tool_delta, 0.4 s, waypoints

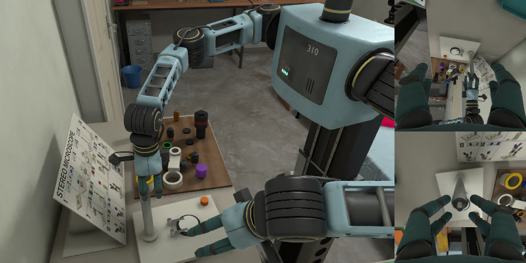R -116 585 547, 0 100 0, -20 0 98, 33, tips 18 -24 131, 19 25 131, -19 24 131, -19 -24 131. L 63 464 337, -25 84 49, -89 0 -46, 112, tips 19 66 131, 19 -66 131, -19 -66 131, -19 66 131. Base. Camera 811, 1 59 81, 100 -1 0

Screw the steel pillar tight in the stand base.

R510516500501500376500t500500500i500500500m500500500r500500500 L500500500 B500500500
